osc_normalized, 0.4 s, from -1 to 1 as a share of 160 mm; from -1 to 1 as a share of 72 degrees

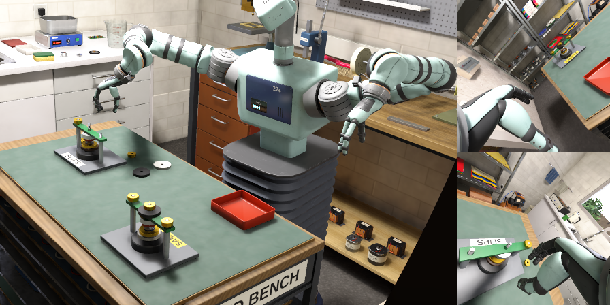R 498 -338 173, 0 0 -100, 43 -90 -1, 36, tips 13 15 104, 20 64 106, 5 64 105. L 397 459 282, 0 0 -100, -100 0 0, 81, tips 13 10 103, 18 -89 104, 3 -90 105. Camera 1547 996 767, -72 -57 -40, -64 76 7

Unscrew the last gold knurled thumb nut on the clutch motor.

[0.174, -0.244, -0.002, 0.000, 0.003, -0.212, 0.09, 0.000, 0.000, 0.000, 0.000, 0.000, 0.000, 0.000, 0.000, 0.000, 0.000, 0.000, 0.000, 0.000, 0.000, 0.000, -1.00, 0.000, 0.000, 0.000, 0.000, 0.000, 0.000, 0.000, 0.000, 0.000]
